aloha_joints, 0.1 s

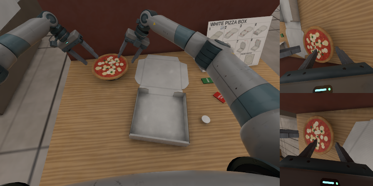R joints 74 14 -71 59 -89 75 42, 760 16 113, 1 49 -87, -3 -87 -49, 80. L joints 78 33 -77 55 106 -80 16, 767 229 114, -2 -49 -87, 2 87 -49, 80. Torso joints 714. Base. Head -6 54. Camera 131 -6 629, 57 -6 -82, -10 -100 0
[1.355, 0.572, -1.340, 0.954, 1.850, -1.398, 0.285, 0.63, 1.295, 0.246, -1.231, 1.037, -1.558, 1.306, 0.725, 0.62, 0.714, 0.000, 0.000, 0.000, -0.098, 0.951]

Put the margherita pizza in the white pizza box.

[1.307, 0.555, -1.356, 0.931, 1.851, -1.340, 0.244, 0.63, 1.250, 0.222, -1.242, 0.996, -1.577, 1.258, 0.688, 0.62, 0.714, 0.000, 0.000, 0.000, -0.097, 0.950]
